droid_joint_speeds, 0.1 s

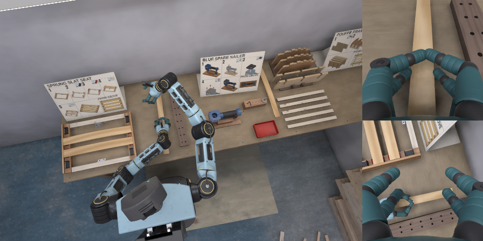R joints 85 15 -54 54 88 -86 49, 632 -34 301, 15 57 -81, 97 -24 1, 63, tips 19 -40 131, 19 40 131, -19 40 131, -19 -40 131. L joints 31 -5 -63 77 -25 -69 158, 558 -83 34, 83 -3 -56, -3 -100 0, 0, tips 19 9 125, 19 -2 122, -19 -24 130, -19 24 130. Torso joints 704. Base. Camera 82 -114 1400, 31 -7 -95, -20 -98 1

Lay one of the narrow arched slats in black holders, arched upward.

[0.00, 0.00, 0.00, 0.00, 0.00, 0.00, 0.00, 0.43, 0.000, 0.000, 0.000, 0.000, 0.000, 0.000, 0.000, 0.000, 0.000, 0.000, 0.000, 0.000, 0.00, 0.00, 0.00, 0.01, 0.00, -0.02, -0.01, 1.00, 0.000, 0.013, 0.008, 0.000, -0.012, 0.007, 0.000, -0.021, 0.015, 0.000, 0.015, 0.015, 0.000, 0.000, 0.000, 0.00]
